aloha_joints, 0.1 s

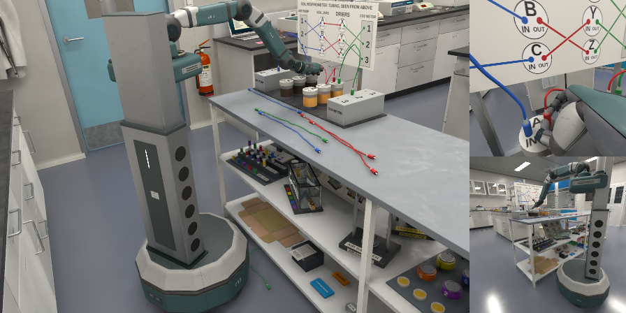R joints 24 78 67 -28 58, 787 -288 904, 73 23 -64, 39 -92 11, 2, tips 20 34 106, 19 57 107, 7 45 62. Torso joints 763. Base. Camera -1041 -1136 1437, 71 55 -44, 58 -81 -8
[0.425, 1.358, 1.168, -0.492, 1.007, 0.02, 0.020, 0.034, 0.106, 0.019, 0.057, 0.107, 0.007, 0.045, 0.062, 0.763, 0.000, 0.000, 0.000]

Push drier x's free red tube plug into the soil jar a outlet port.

[0.423, 1.370, 1.163, -0.483, 0.948, 0.00, 0.019, 0.049, 0.098, 0.022, 0.043, 0.099, 0.007, 0.045, 0.063, 0.762, 0.000, 0.000, 0.000]
